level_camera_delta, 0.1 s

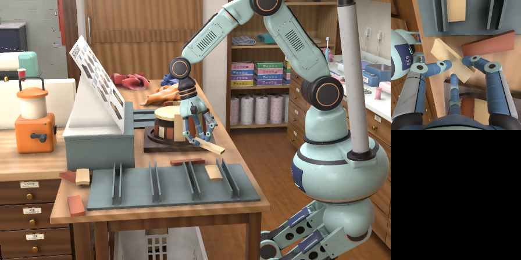R 24 557 1663, 29 95 -14, -85 32 41, 29, tips 0 -18 143, 23 9 145, -23 9 145. Base. Camera 633, 0 30 95, 100 0 0

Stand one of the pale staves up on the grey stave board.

R496492492502466503485t500501500i489498496m511498496 B500500500
